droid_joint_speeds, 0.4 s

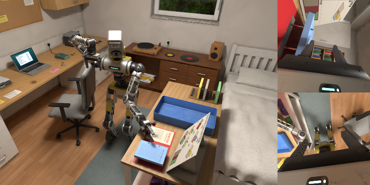R joints 151 23 -109 91 -35 99 -117, 333 -74 429, 0 0 -100, 0 -100 0, 110. L joints 38 -10 49 76 -20 -6 75, 618 511 124, 75 66 0, 0 -1 100, 62. Torso joints 401. Base. Camera 1557 713 1138, -79 -26 -56, -32 95 1

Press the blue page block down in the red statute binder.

[0.00, 0.00, 0.00, 0.00, 0.00, 0.00, 0.00, 0.00, -0.01, 0.08, 0.07, -0.30, 0.03, 0.26, 0.00, 0.43, 0.000, 0.000, 0.000, 0.000]
